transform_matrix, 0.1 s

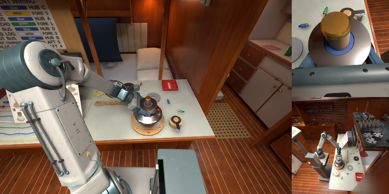R -75 -408 123, -76 -5 -65, -6 100 0, 83. Base. Head -89 43. Camera -75 66 653, 2 -73 -68, -100 -2 0
matrix: -0.647 -0.063 -0.759 -0.075 -0.038 0.998 -0.051 -0.408 0.761 -0.005 -0.649 0.123; gripper: 0.083
base: 0.000 0.000 0.000
head: -1.550 0.752

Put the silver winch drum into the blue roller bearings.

matrix: -0.647 -0.063 -0.759 -0.075 -0.038 0.998 -0.051 -0.407 0.761 -0.005 -0.649 0.121; gripper: 0.104
